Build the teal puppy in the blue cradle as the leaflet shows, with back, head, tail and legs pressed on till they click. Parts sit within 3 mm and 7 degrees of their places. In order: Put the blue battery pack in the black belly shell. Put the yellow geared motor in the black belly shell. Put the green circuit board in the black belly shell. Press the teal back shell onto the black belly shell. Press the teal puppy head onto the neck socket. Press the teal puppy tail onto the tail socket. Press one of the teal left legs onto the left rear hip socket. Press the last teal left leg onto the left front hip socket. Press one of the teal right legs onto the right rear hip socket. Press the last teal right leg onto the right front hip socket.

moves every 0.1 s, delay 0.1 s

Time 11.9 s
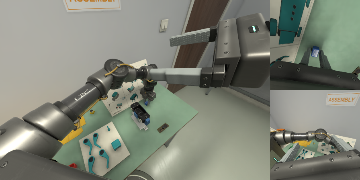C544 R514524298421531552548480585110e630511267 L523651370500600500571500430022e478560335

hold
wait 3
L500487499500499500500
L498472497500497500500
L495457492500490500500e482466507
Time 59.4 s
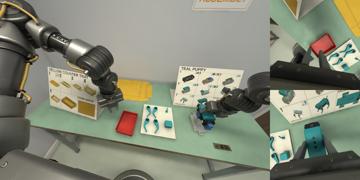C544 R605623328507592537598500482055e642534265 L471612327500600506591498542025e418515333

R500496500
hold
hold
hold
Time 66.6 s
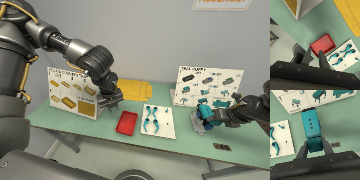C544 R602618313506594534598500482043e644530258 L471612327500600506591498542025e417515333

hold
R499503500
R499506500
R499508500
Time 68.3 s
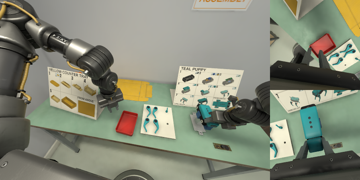C544 R602622313507594534598500482043e645533260 L471612327500600506591498542025e418515333

hold
hold
hold
hold
R500501500
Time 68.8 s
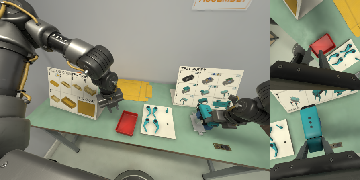C544 R602622313506594534598500482043e644533260 L471612327500600506591498542025e418515333

R500502499500500500515
R500502499500500500513
hold
hold
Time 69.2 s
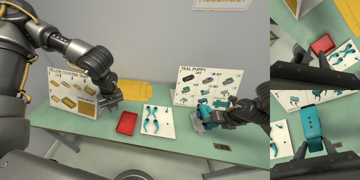C544 R602622313506594534598500482056e645533260 L471612327500600506591498542025e418515333

hold
hold
R500487500
R499474501
R496465503500500500503e495475494
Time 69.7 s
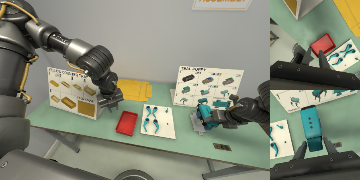C544 R602618313506594534598500482056e644530258 L471612327500600506591498542025e417515333

R491462506499500500495e490472500
R482461514e482469510
R473463521498499500488e475469519
R466474526498499500500e469475529
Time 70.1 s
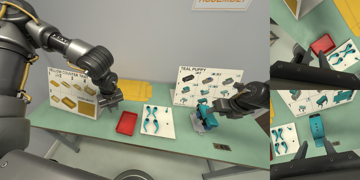C544 R597604317506594533598500482047e640522259 L471612327500600506591498542025e417515333

R462488529498500501500e466484536
R463510529498500501500
R467527526498500500496
R470538524498499500500
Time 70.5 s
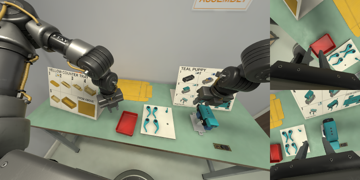C544 R583602328505595530598500482043e628515273 L471612327500600506591498542025e418515333

R471540523
R471541522499499501500
R470541522499500501497
R471541522499500500507e469526530
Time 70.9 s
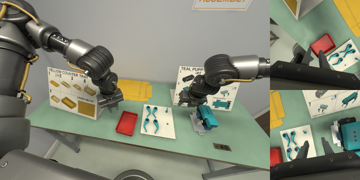C544 R571618338505596527599500483040e616525289 L471612327500600506591498542025e418515333

R472541522499500500500
R475539520
R480535516500500501500
R489523509
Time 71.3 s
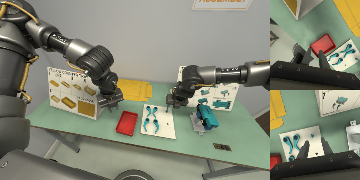C544 R560634346505597525599500483040e604536301 L471612327500600506591498542025e418515333

R496512503
R500504500
R500502500
hold
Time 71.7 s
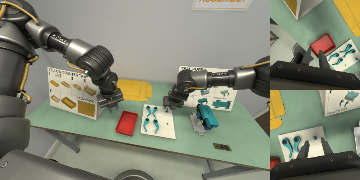C544 R558639348504597526599500483040e601542304 L471612327500600506591498542025e418515333

hold
hold
hold
R501508501500500500493
R501516504500500500489
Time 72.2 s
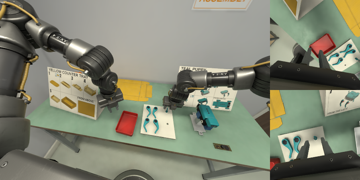C544 R558639348504597526599500483040e601542304 L471612327500600506591498542025e418515333

R501521506
R501520506
R501517504
R500513503
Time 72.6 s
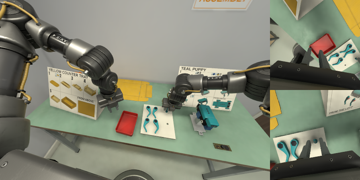C544 R558647350504597526599500483029e600547305 L471612327500600506591498542025e418515333

R500507502
hold
hold
R500500500500500499478
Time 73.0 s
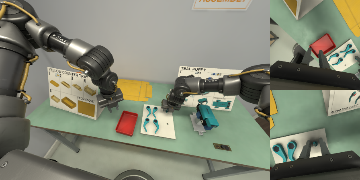C544 R558650351504597526599500483029e599550306 L471612327500600506591498542025e418515333

hold
R499500500500500500500
hold
hold
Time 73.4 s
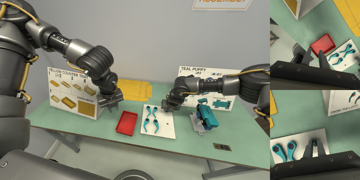C544 R558650351505597526599500483014e599550306 L471612327500600506591498542025e418515333

hold
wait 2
R501487500
R504473499e504477496
R514461498
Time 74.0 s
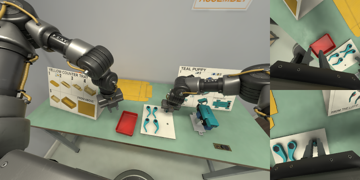C544 R558649351504597526599500483014e599549305 L471612327500600506591498542025e418515333

R524456496
R531452496
R533451496
R533452495
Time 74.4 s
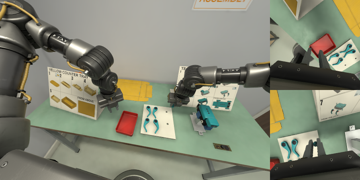C544 R567632350504596526599500483014e607536300 L471612327500600506591498542025e418515333

R534454495
R540462495e525475472
R547473494
R554490493500501500500
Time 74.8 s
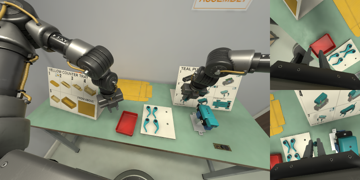C544 R581613348504596526599500483014e618525289 L471612327500600506591498542025e418515333

R556505493
R549517494
R539522495
R521518497
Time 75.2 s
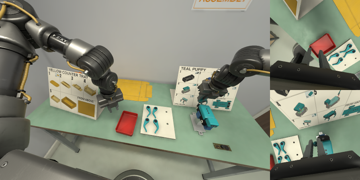C544 R602613345504597526598501482014e630526278 L471612327500600506591498542025e417515333

R508510499
R500504500
hold
hold
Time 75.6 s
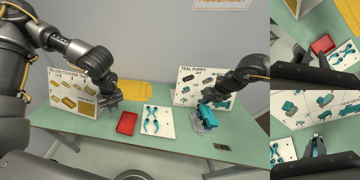C544 R608619344504597526598500482014e633530276 L471612327500600506591498542025e418515333

R500500500
hold
hold
hold
R500503500
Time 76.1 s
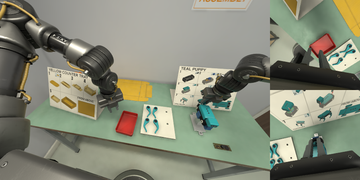C544 R608619344504596526598500482014e633530276 L471612327500600506591498542025e418515333

R501507500
R501509501
R500508501
R499507500
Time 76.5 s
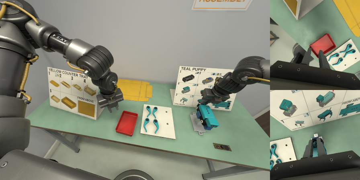C544 R608622344504596526598500482014e633532277 L471612327500600506591498542025e418515333

R500507499e498500502
R500508499e499502502
R500507500
R500506500
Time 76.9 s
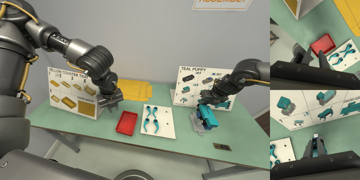C544 R608624344505596526598500482014e633533278 L471612327500600506591498542025e418515333

hold
hold
R500501500
R500497500
R500496500
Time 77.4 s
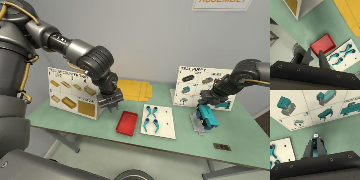C544 R608623344505596526598500482014e633532277 L471612327500600506591498542025e418515333

hold
hold
hold
hold
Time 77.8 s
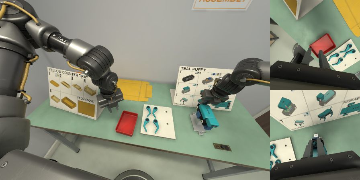C544 R608623344504596526598500482014e633532277 L471612327500600506591498542025e418515333

hold
R500501500
R500503500500500500515
R500503500500500500509
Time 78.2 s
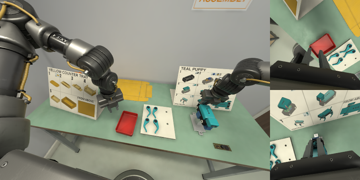C544 R608623344504596526598500482018e633532277 L471612327500600506591498542025e418515333

hold
hold
hold
hold
R500487500
